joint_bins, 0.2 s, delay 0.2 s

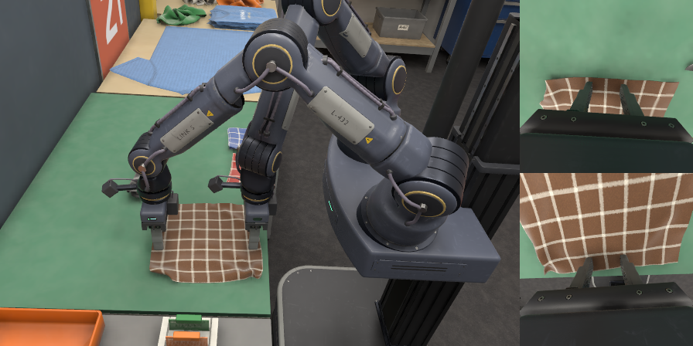R joints -45 64 -3 98 -21 33 59, 354 106 756, 0 1 -100, 7 -100 -1, 45. L joints -22 64 -26 77 4 45 11, 561 121 756, 0 0 -100, 7 -100 0, 45. Torso joints 475. Base. Camera 388 756 1443, -4 -79 -61, -100 0 7

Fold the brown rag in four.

128 130 128 127 128 127 128 104 128 129 128 128 128 128 128 105 128 128 128 128
